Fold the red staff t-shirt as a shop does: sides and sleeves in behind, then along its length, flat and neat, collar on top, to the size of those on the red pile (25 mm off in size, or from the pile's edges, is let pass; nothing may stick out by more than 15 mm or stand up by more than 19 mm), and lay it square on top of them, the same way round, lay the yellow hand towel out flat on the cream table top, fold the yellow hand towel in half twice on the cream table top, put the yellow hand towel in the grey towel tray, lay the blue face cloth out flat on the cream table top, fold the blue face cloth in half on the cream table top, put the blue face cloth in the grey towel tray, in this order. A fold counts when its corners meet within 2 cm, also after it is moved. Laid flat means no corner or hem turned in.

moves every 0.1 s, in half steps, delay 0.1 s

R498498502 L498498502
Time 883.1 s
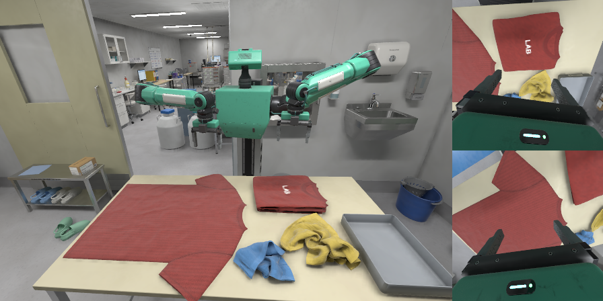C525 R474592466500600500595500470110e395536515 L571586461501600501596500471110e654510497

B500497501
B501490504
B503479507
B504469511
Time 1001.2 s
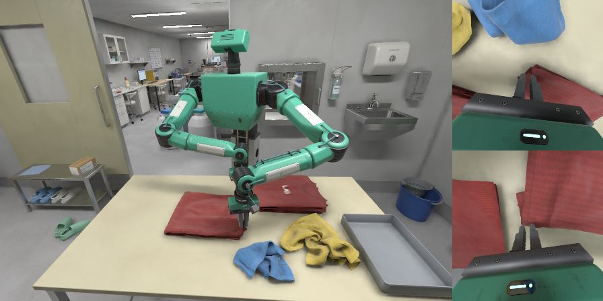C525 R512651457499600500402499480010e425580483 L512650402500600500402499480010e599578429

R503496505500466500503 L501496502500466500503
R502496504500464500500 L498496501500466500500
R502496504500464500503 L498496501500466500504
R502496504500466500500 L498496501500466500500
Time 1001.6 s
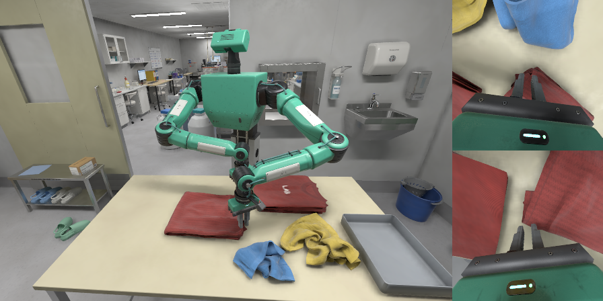C525 R513650458499600500411499454016e426577482 L512650402500600500411499455016e599579430

R502496504499466498504 L498496501500466500503
R502496504499466498500 L499496503500466500500
R502496504500466500503 L499496503500466500503
R502496504500466500500 L496496502500466500500
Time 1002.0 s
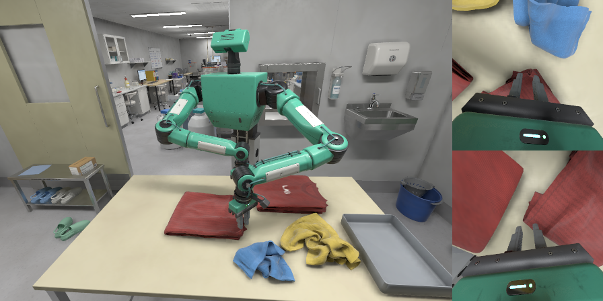C525 R513650458500600500426500433023e426575481 L512650401500600500426499433023e599580431

R502496504498466501503 L496496502500466500504
R502496504498466501500 L496496502500466500500
R502496504500466500504 L496496502500466500503
R499498503500466500500 L498498501500466500500
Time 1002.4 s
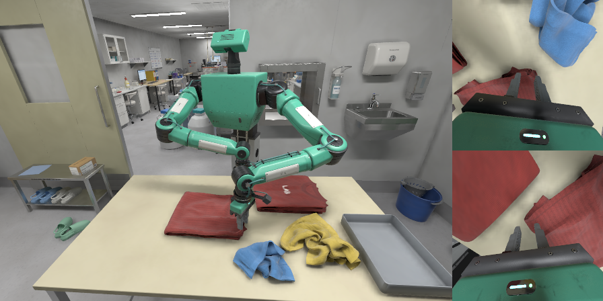C525 R514649458499600500446499416029e427572479 L511649401500600500446500416030e599582431

R499498503500466500503 L498498501500466500504
R502498504500466500500 L496496502499466498500
R503498505500468500503 L496496502499466498500e492500497
R500498504500470500500 L496498500500468500500
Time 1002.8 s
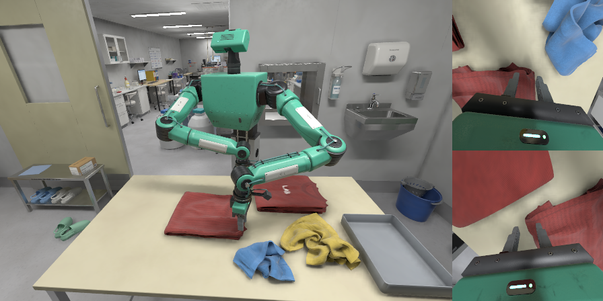C525 R514649458499600500470500405036e427570479 L511649401500600500470500405037e598583431

R500498504500472500500 L496498500500472500503
R499498503500480500500 L496498502500480500500
R499498503500488500500 L497496504498488501500
R499498503499494498500
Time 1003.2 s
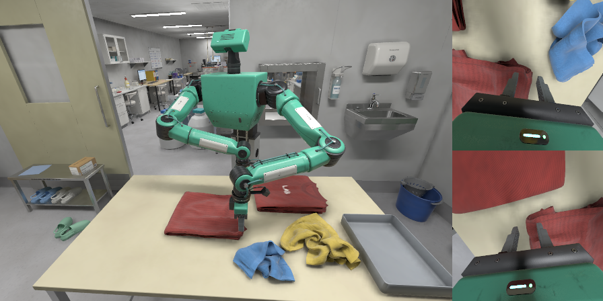C525 R514649459499600500490500400039e428569478 L510649401500600500490500400040e597584431

hold
R499498503500500500500 L499498503500500500500
hold
hold
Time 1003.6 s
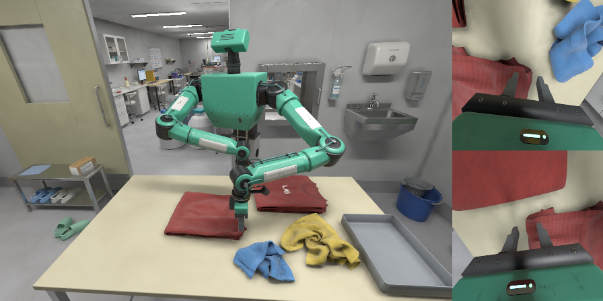C525 R514649459500600500493500400039e428569478 L510649401500600499493499400040e597584431

R499506503 L497508504
R497518504 L494518505
R495526503 L492526506502500499500
R495530503 L494530505
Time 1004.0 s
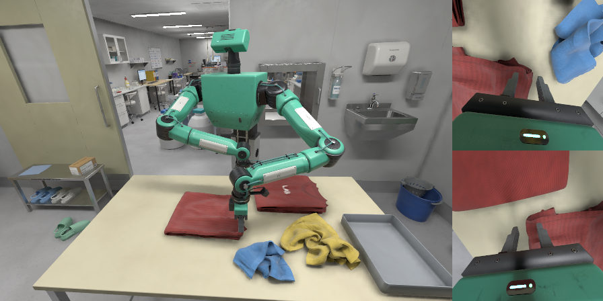C525 R514651459500600500493500400039e428570478 L509651401500600499493499400040e596585432

R496532502 L496532504
R499532503 L497532504
R501530502 L497530504
R501524502 L499526503
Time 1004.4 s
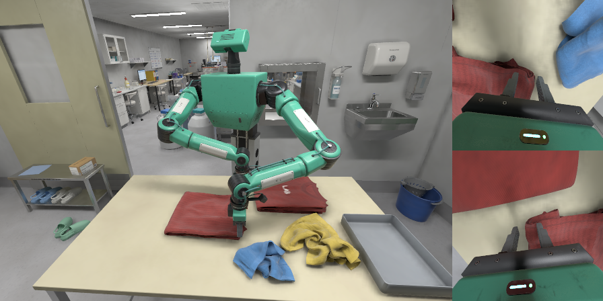C525 R514659459500600500493500400039e429575480 L508660401500600500493500400040e594589433

R499514503 L499514503
hold
L499498503
R499498503500500500494 L499498503500500500493
